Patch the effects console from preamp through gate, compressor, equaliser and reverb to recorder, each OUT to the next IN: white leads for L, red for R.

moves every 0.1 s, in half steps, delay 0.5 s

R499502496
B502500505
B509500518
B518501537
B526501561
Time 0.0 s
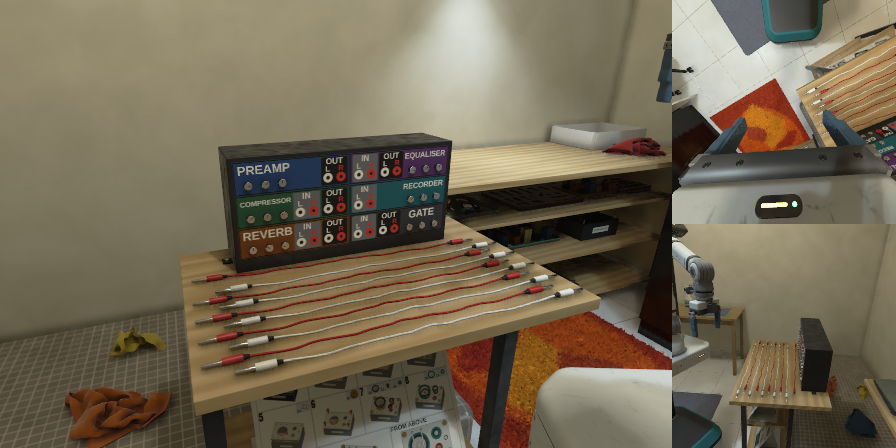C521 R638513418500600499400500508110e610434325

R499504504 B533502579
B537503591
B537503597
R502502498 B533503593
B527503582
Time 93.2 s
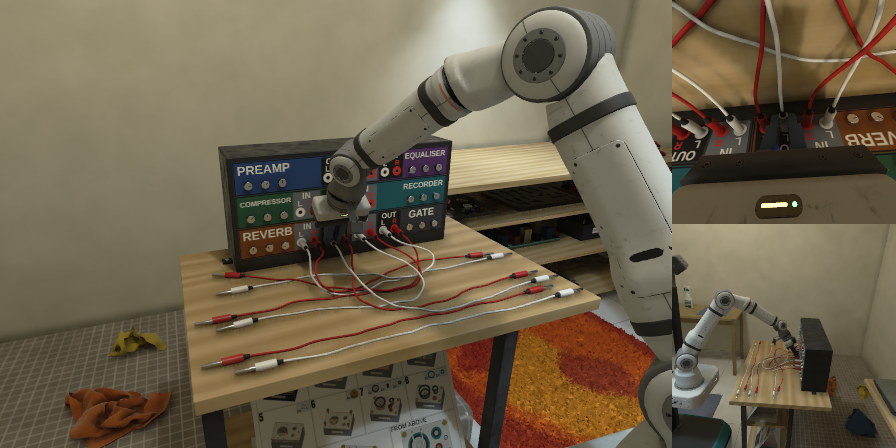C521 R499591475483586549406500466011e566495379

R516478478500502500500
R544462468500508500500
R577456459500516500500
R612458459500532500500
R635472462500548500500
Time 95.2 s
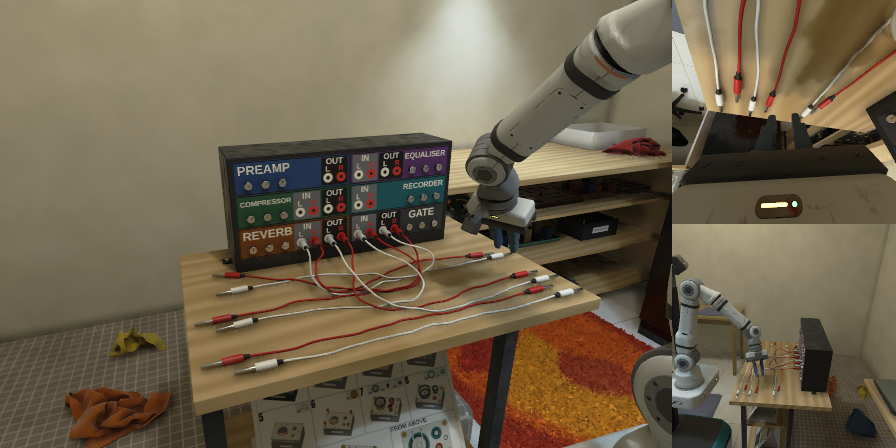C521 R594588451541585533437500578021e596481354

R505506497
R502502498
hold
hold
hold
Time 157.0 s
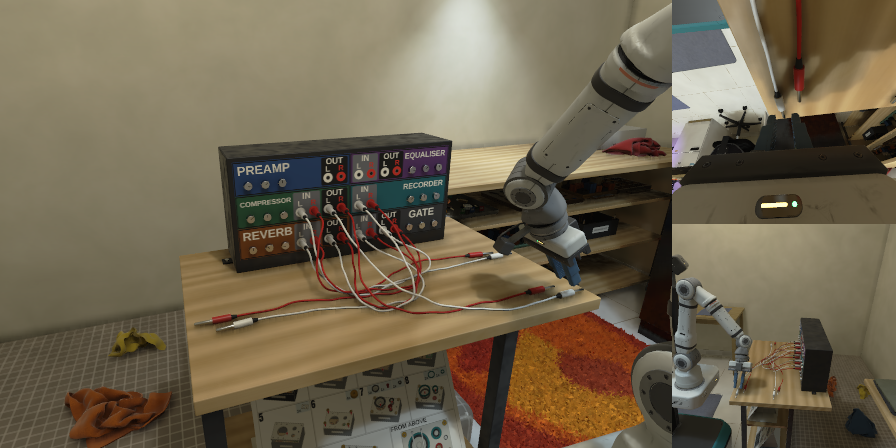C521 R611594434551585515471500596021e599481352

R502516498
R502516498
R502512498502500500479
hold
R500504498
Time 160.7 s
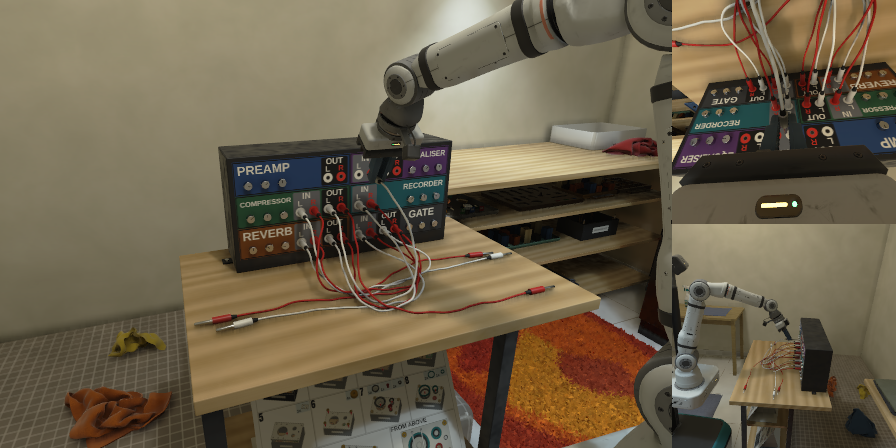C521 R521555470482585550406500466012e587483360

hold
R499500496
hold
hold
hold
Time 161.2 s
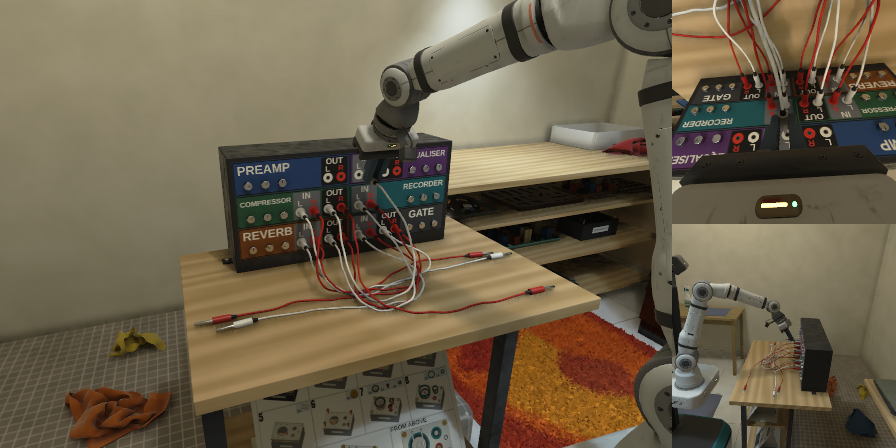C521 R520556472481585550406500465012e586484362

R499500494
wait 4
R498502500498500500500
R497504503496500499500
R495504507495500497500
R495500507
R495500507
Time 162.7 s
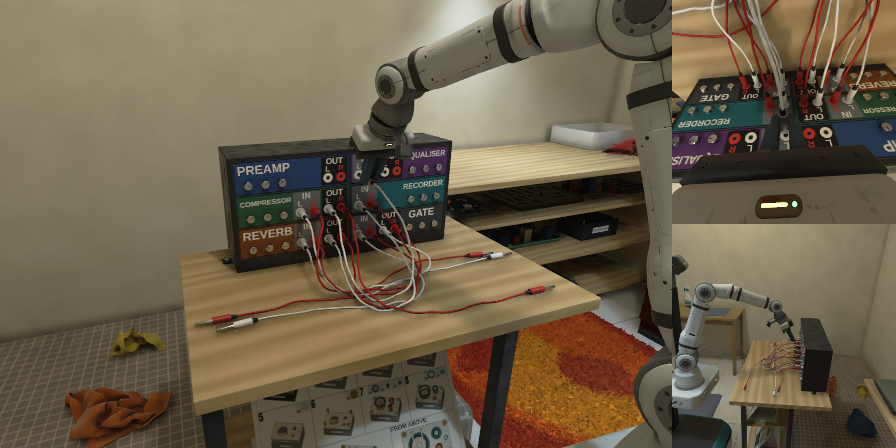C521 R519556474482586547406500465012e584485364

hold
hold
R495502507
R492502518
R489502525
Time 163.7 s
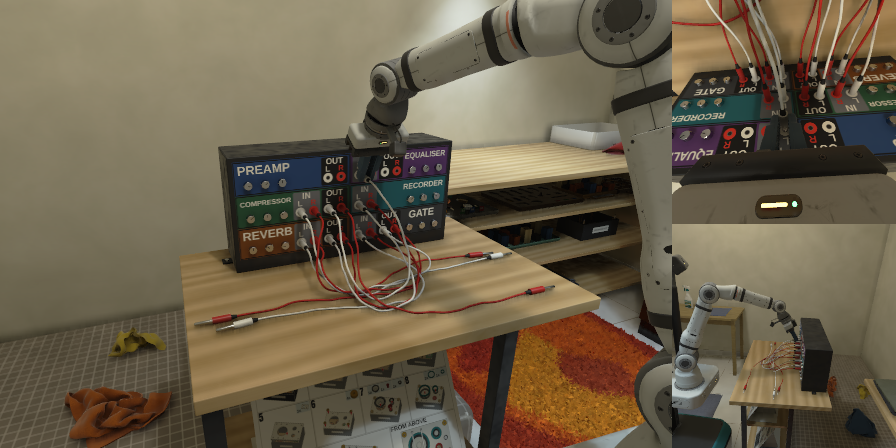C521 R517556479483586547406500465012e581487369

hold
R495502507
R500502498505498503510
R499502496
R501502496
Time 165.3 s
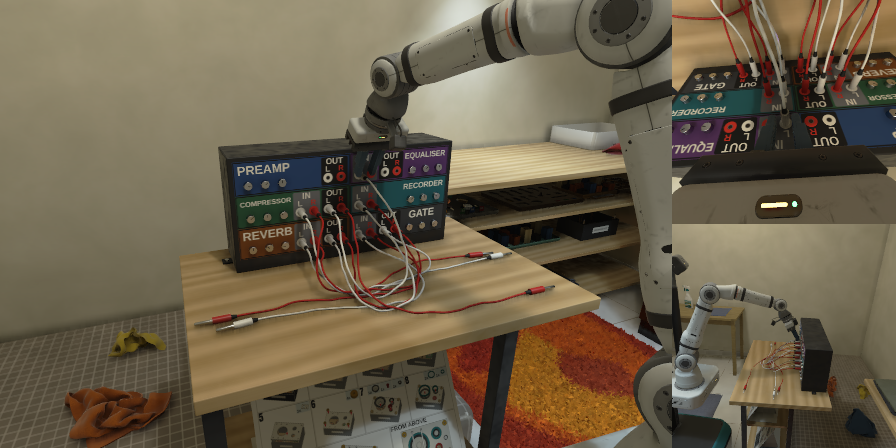C521 R520552477483586547406500466022e585484364

R628530437500554500500
R626542440500554500500
R620552441500554498500
R616564442500556498500
R608576444500556498500
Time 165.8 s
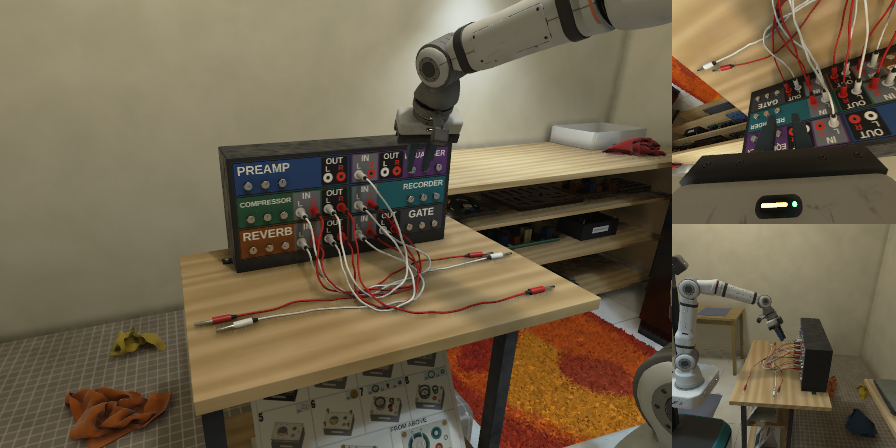C521 R549549462501586552400500503022e598480345

R597592446500556500500
R585602451500554500500
R567604461500554498500
R548598469500554498500
R528586479500552498500
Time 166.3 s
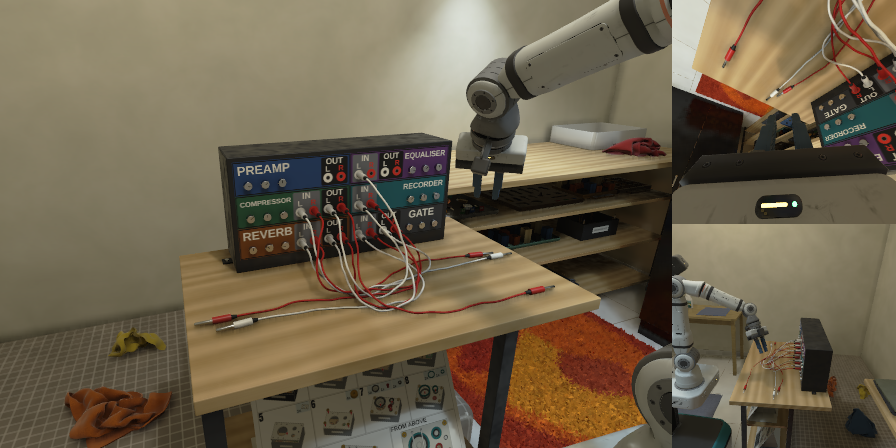C521 R579561448525585546412500548022e604480334

R517568484500548500500
R510546490500538500500
R505528493502524500500
R503514493502512500500
R501506496500506500500
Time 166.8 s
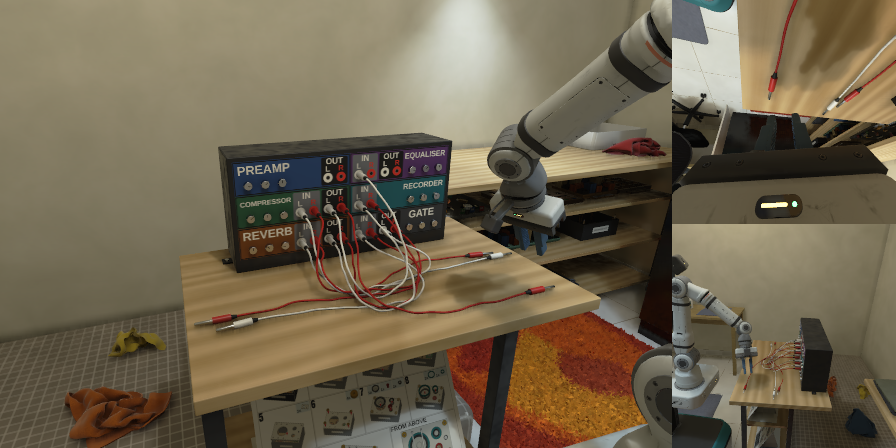C521 R596586438544585529444500583022e599480346

hold
hold
hold
hold
R500500498
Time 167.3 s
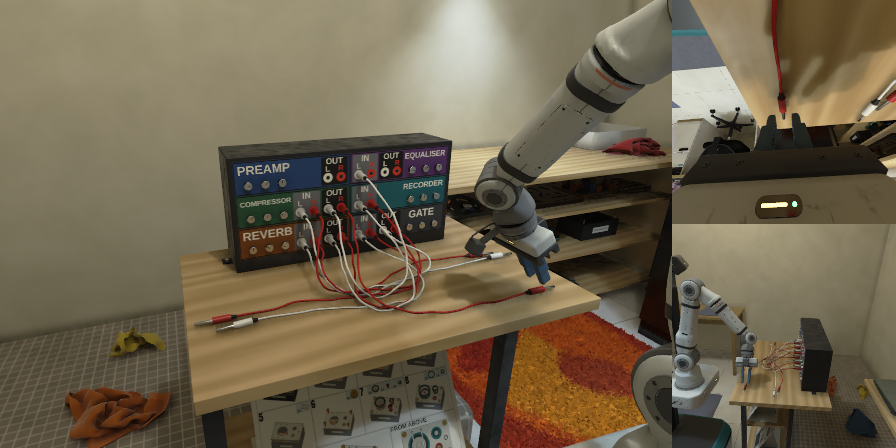C521 R598595436550585519466500594022e595481355

hold
R500500500
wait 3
R501510496
R499522496
R499530496
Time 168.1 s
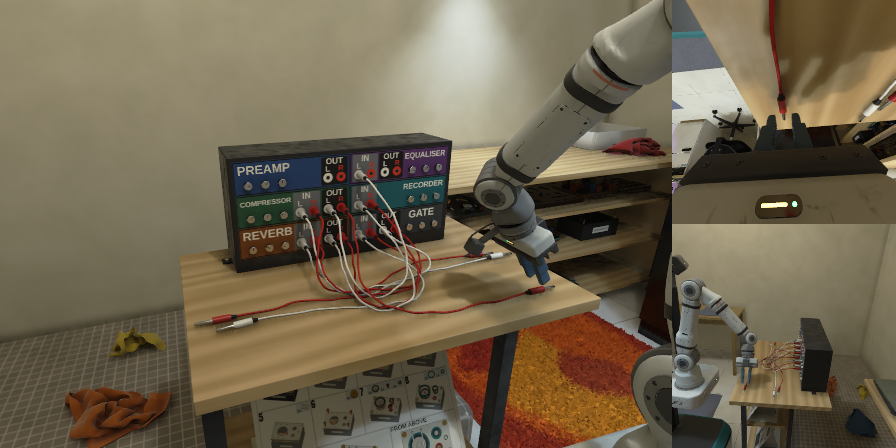C521 R598595437550585518466500594022e595481355

R499530496
R501524496
R502514498500500500478
R502506498
R500502498
R500502498
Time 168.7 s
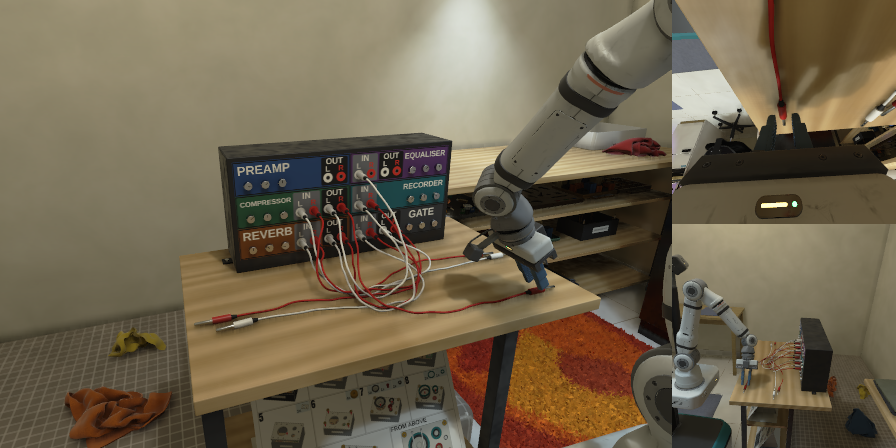C521 R598599437550585518466500594022e594482359

hold
hold
hold
hold
R500490498
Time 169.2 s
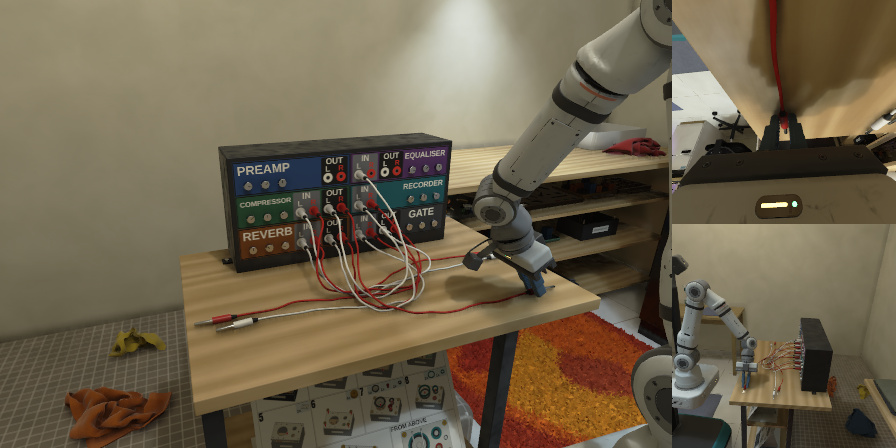C521 R598602436550585518466500594011e593483361

R500474498502498502500
R498444498502488500500
R494416499500476500500
R482390504500462500500
R473376508500452500500
R458372513500446500500
R442380517500446498500
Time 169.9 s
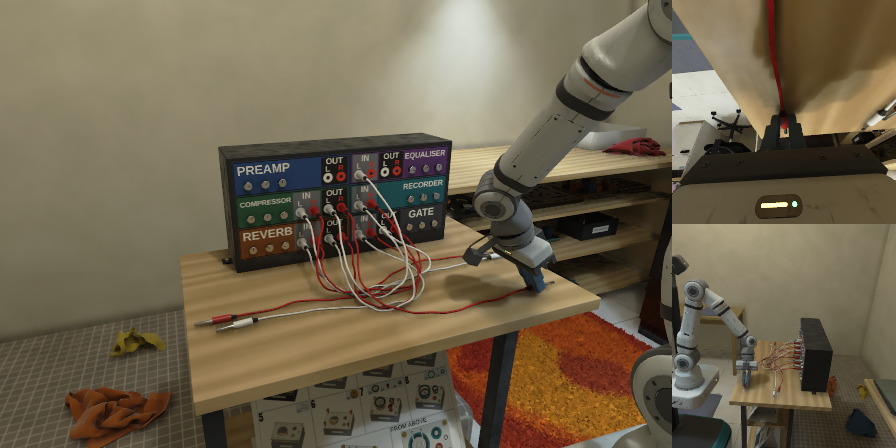C521 R598597437549585520463500593011e595481356

R423394521502446498500
R405410525502446500500
R390430530500446500500
R381450534500446500500
R374472542500446500500
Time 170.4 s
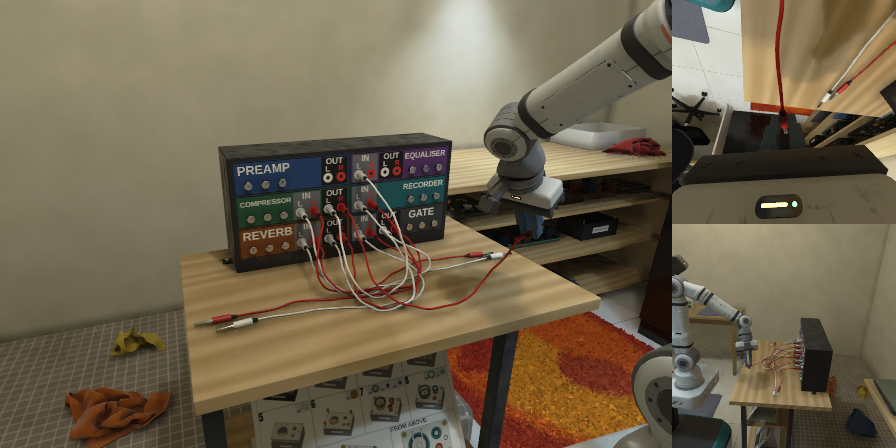C521 R589567440537585537429500571011e604480333

R376488550500444500500
R378502559500444500500
R383514566502446502500
R398522569502446502500
R418526565500446502500
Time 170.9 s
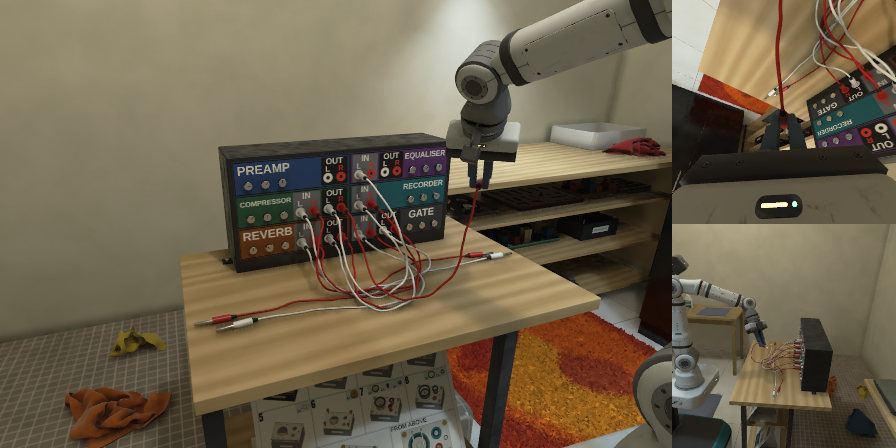C521 R562550448517585550405500531011e604480336

R439524558500452500500
R455522549502462500500
R472518531502476502500
R485510518500488502500
R495504505
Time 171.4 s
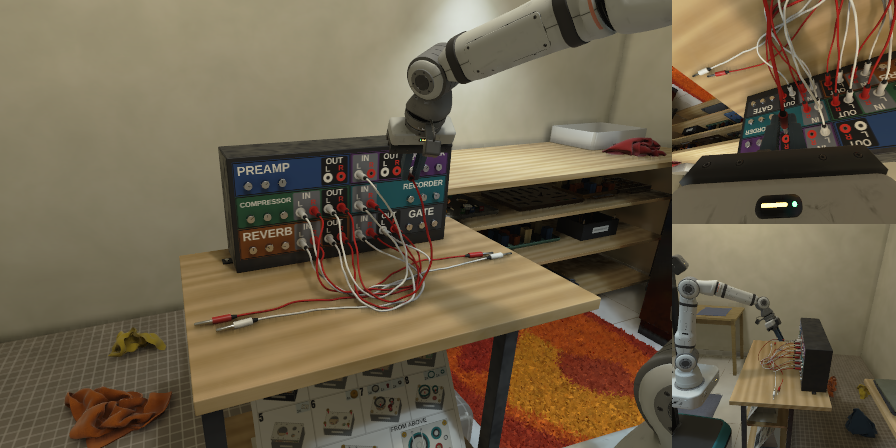C521 R534553465491585552401500483011e593481352

R497504503
R500502498
hold
hold
hold
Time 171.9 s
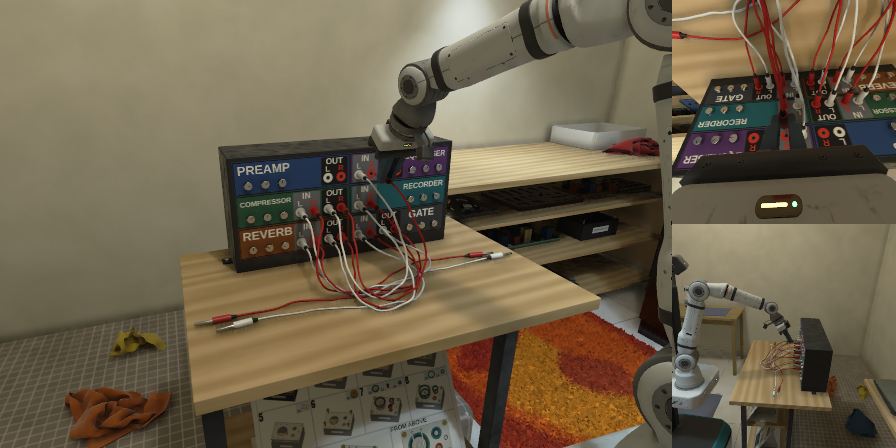C521 R527556473481585550407500464011e588483360

hold
R498500500
R497500507
R498500509
R498500509
R497500507
R496502509
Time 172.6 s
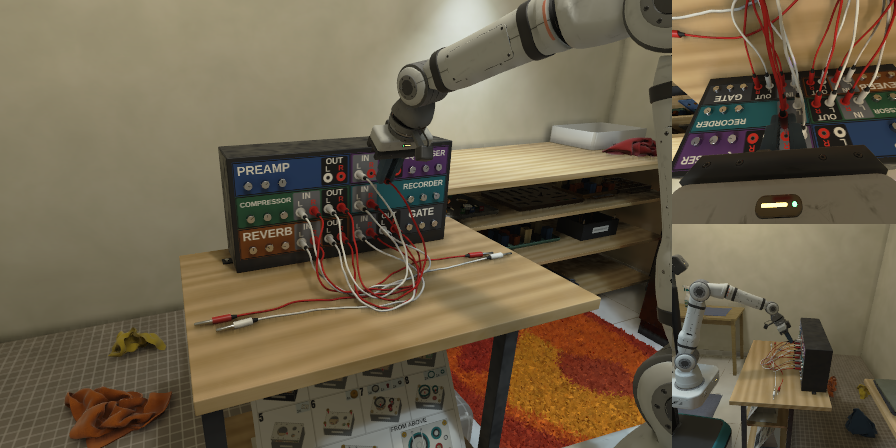C521 R527556473481585550407500464011e588483360

R495502507
R495500507
R495498507502502500500
R497500507
hold
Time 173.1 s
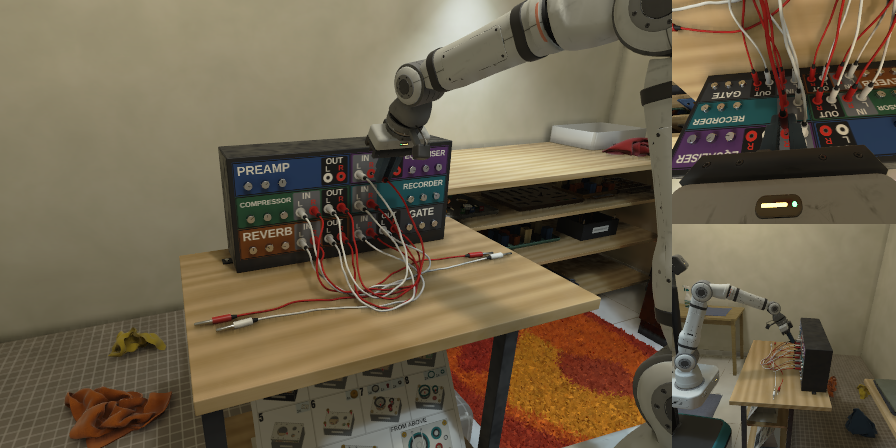C521 R526556476481585550407500464011e587484363

hold
hold
hold
hold
R503500495
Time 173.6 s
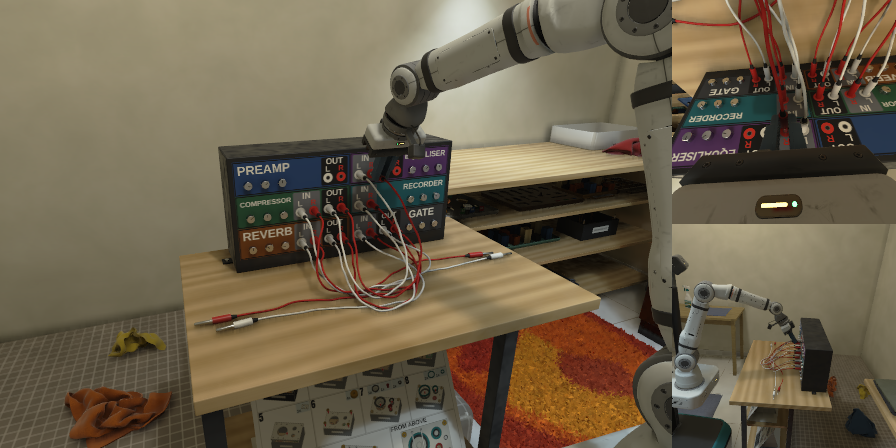C521 R525556479481584550406500465011e586484365

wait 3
R499500504
R497500513
R494500520
R494500520
R495500522
R493500522
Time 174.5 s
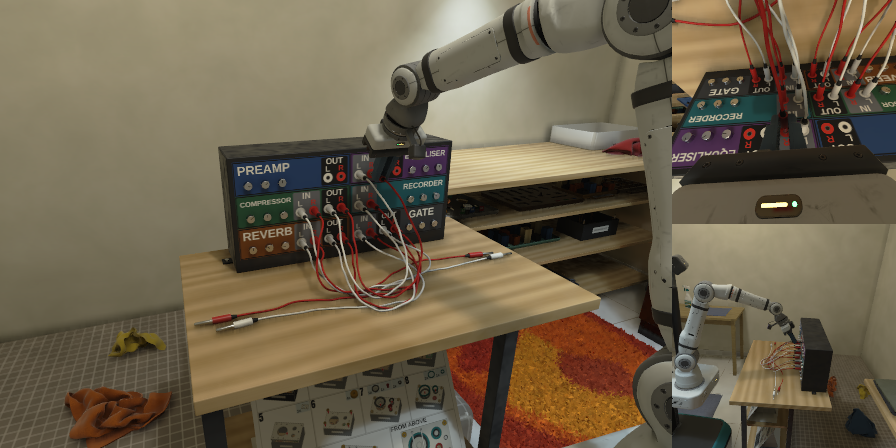C521 R525556479481584550406500465011e586484365

R491500526
R491500526
hold
R496500517504500501500
hold
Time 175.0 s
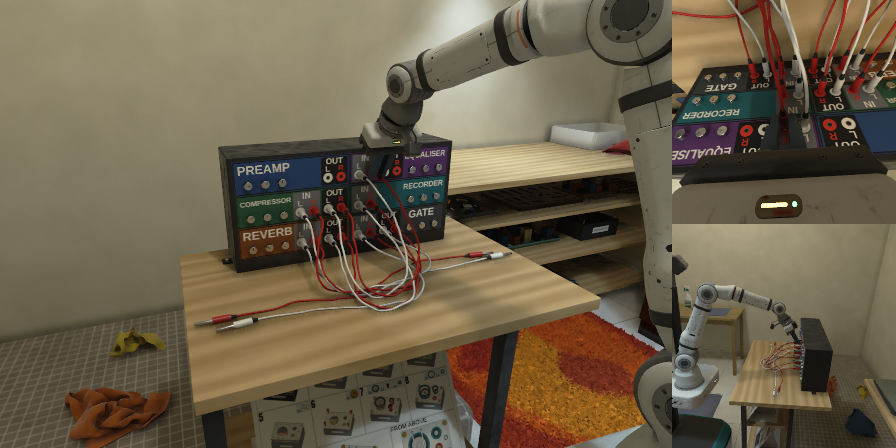C521 R523556483482585549406500465011e583486369

hold
R499500506
R502500500507500503510
R502500498
hold
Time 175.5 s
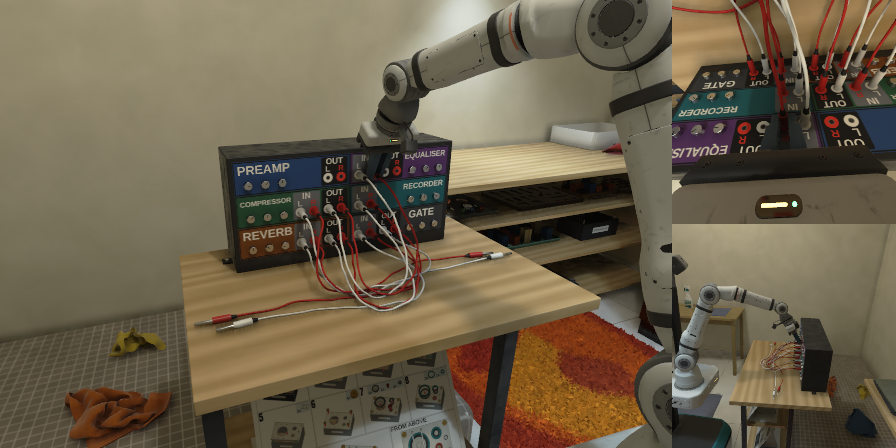C521 R523556484482586548406500465011e582487371

R501500496
R501498494
R501490487500500500500
R501478475
R490464453500496500500
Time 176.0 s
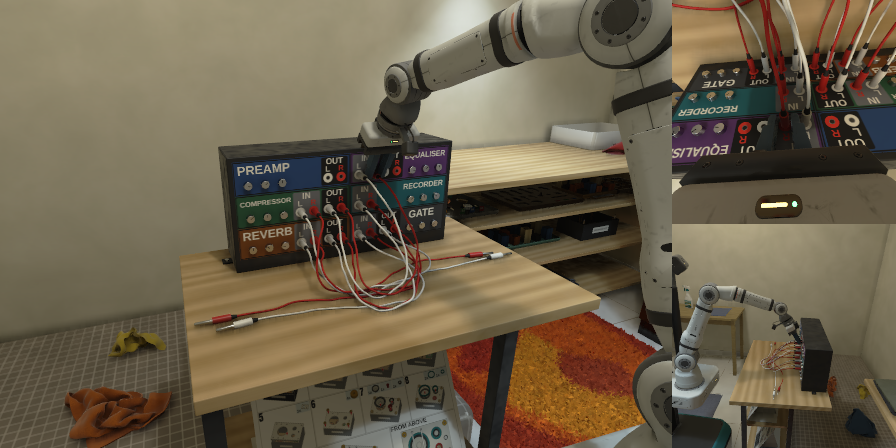C521 R523556484481585550406500465021e583486370

R474458428500490500500
R447466405500474500500
R423478392500458500497
R406496389500448500500
R398510391500444498500
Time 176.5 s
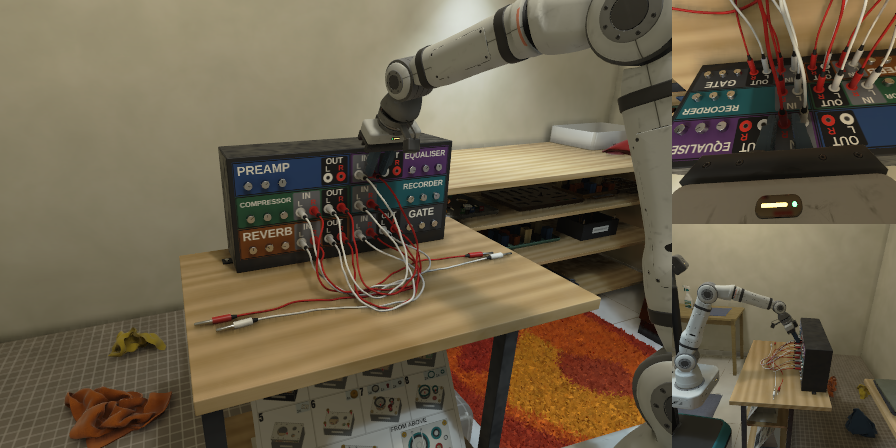C521 R523552480481585550407500464021e585485366

R397522394500442498500
R397530394500442500500
R398542397498442500500
R399552401498442500500
R401566405500442500500
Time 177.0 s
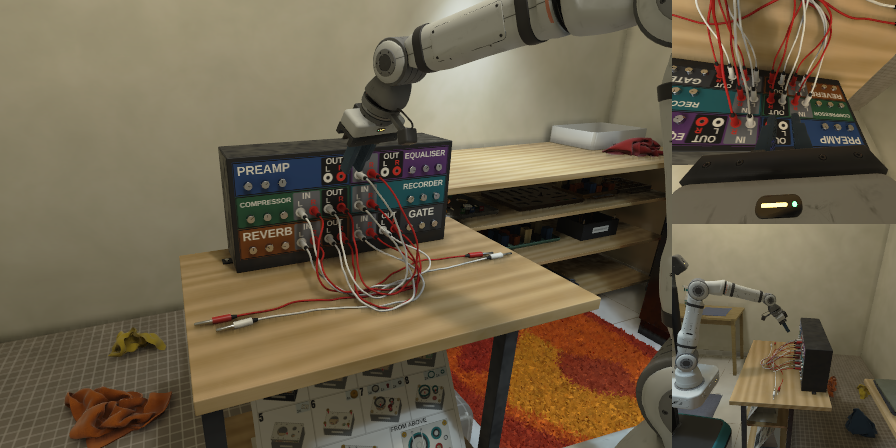C521 R504548455466585540425501434018e587482355

R409578409500442500500
R419594417500442500500
R429606428498442500500
R446610442498442500500
R464604457500442500500
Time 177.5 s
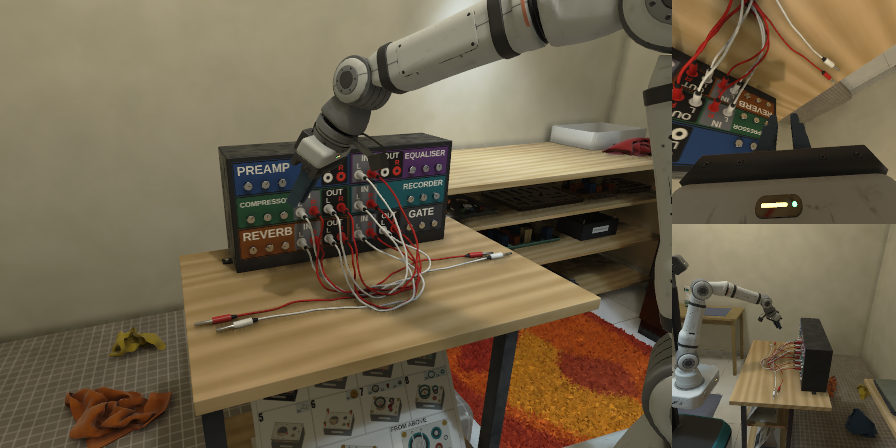C521 R479559430451585519466501406018e580484356

R479590472500444502500
R488572482500448502500
R495550489500460500500
R498532492500474500500
R501514494500488500500
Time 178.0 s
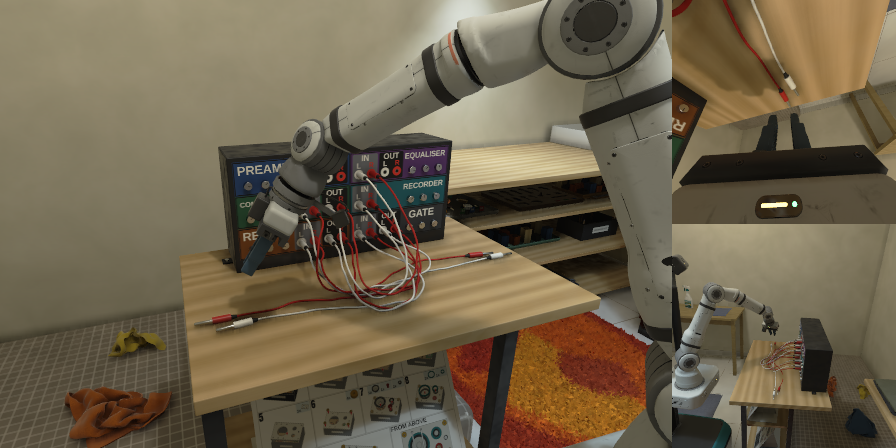C521 R463583414448585492516500401018e564491365

R502508498
R502502498500498500500
hold
hold
hold
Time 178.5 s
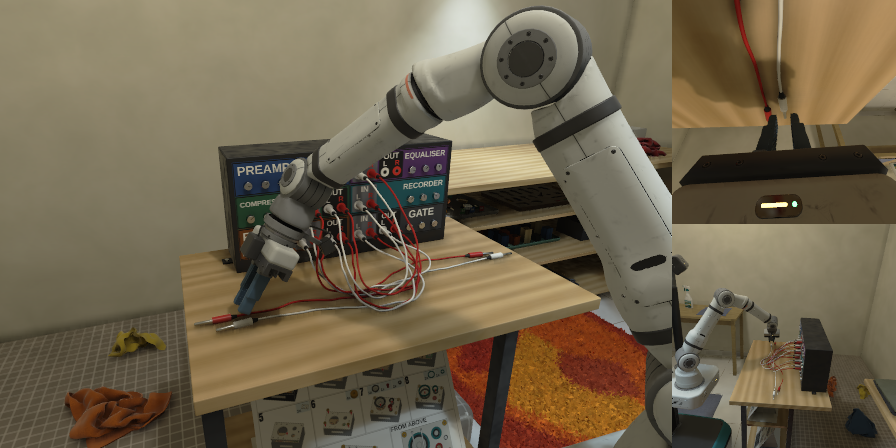C521 R461595411452585477544500410018e556497372

R502514498502500500504
R503524497502498498500
R503524497
R502516498
R502516498
R501518496
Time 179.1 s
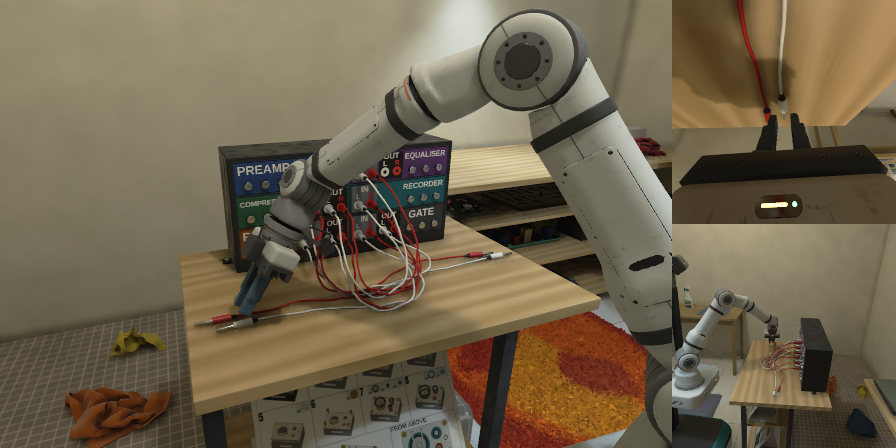C521 R461595411453585476545500411018e556497372

R500516498
R499512496500500502478
hold
R502504498500500500500
hold
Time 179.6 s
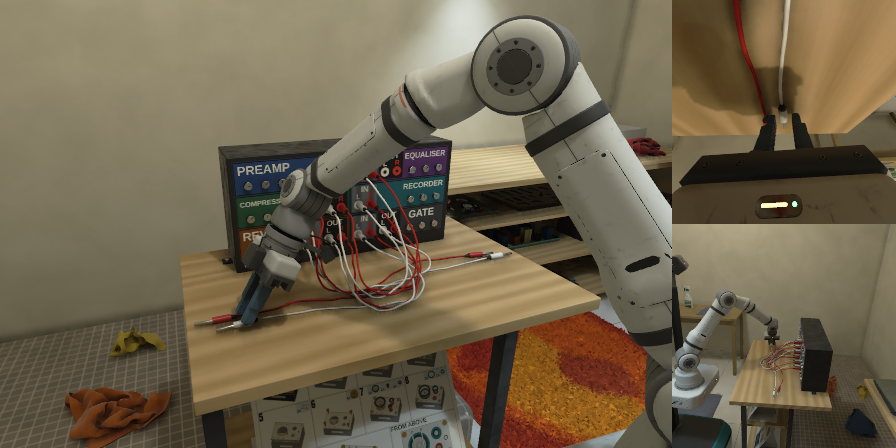C521 R462600411454585476546500411022e554498373

hold
hold
hold
R500492498
R502476498500502500500
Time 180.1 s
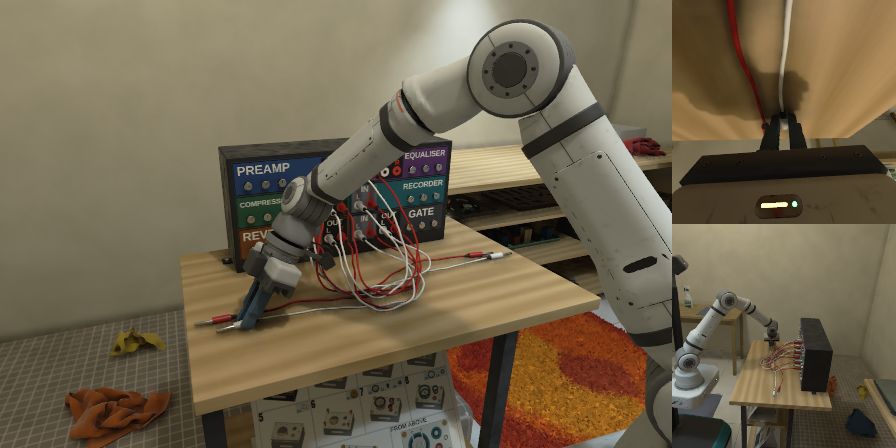C521 R462602411453585476546500411011e554499374

R502448498500512500500
R504424501500526500500
R510400506502540500500
R517384511500552500500
R526378517500558502500
R538382522500558500500
R552392532500558500500
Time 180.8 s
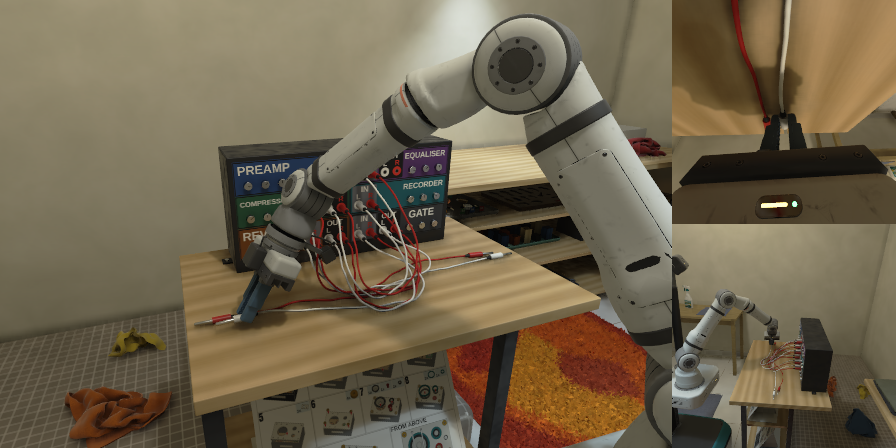C521 R462595411452585478541500409011e558495370

R564404539500558500500
R581424550500560500500
R589440558500560500500
R593462570500560500500
R589482581500560500500
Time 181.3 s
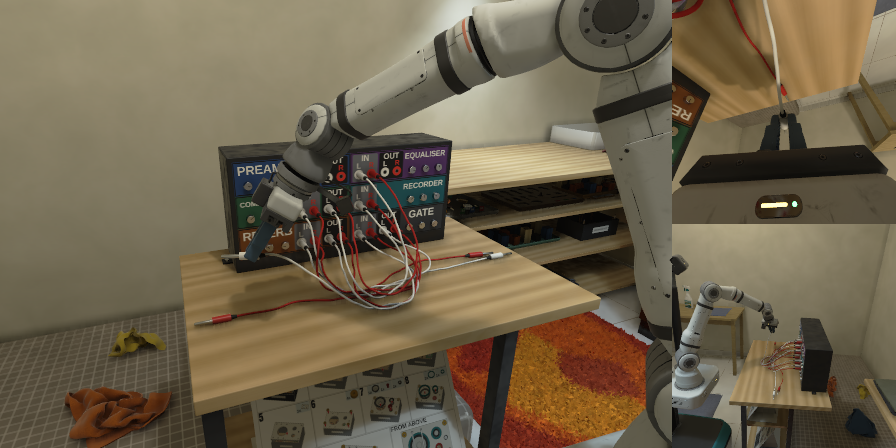C521 R468566416447585502496500400011e576485357

R580500593500560500500
R567512600500558500500
R546520598500558498500
R530526592500558498500
R515526577502552500500
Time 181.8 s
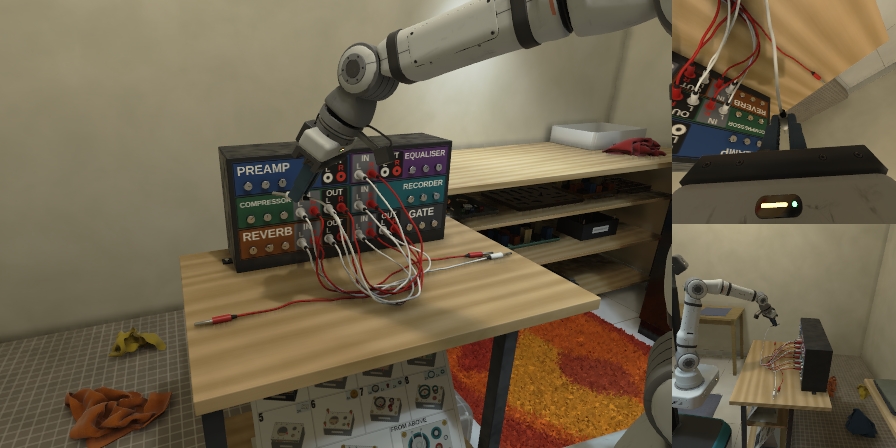C521 R489550432455585528448500415011e589481350

R509524559502542500500
R502516536500526500500
R500510520500514500500
R500504508
hold
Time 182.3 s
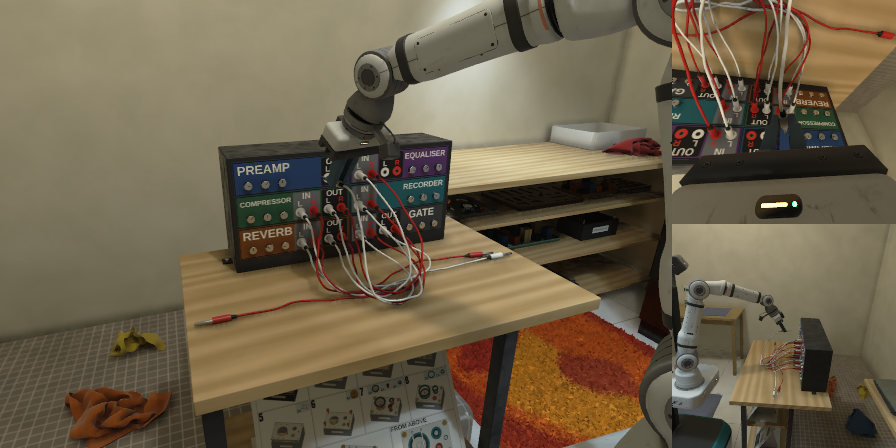C521 R502553456474585546413501451011e583484358

hold
hold
hold
hold
R500502498
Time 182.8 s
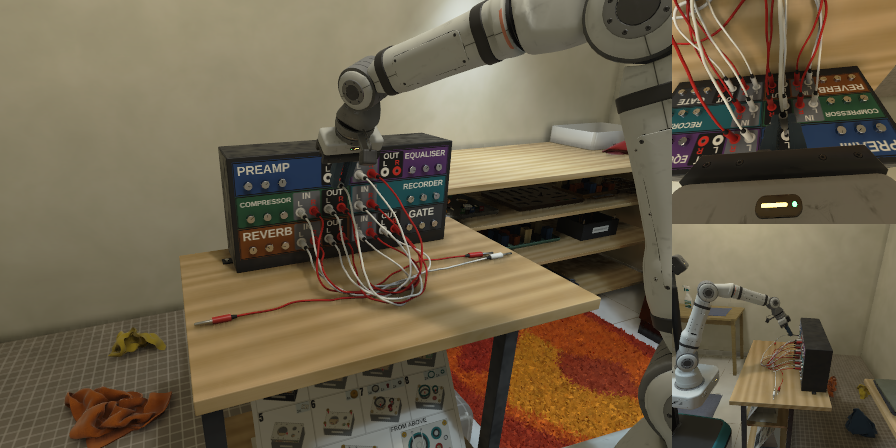C521 R503556464483585550406501466011e579485362

R498502502500500502500
R497502507
R498502509
R496502509
R496502509
R497500507
R497500507
R497500507
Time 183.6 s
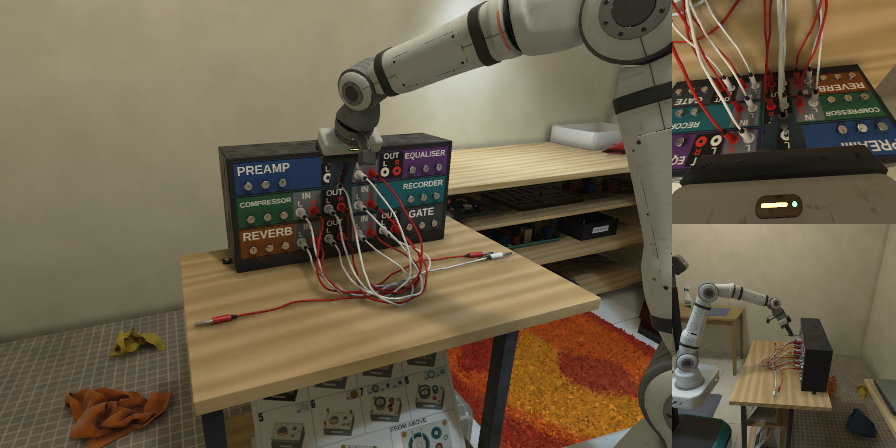C521 R502556466482584550406500466011e578486364

R497502507
R499502504
R500500500
hold
hold
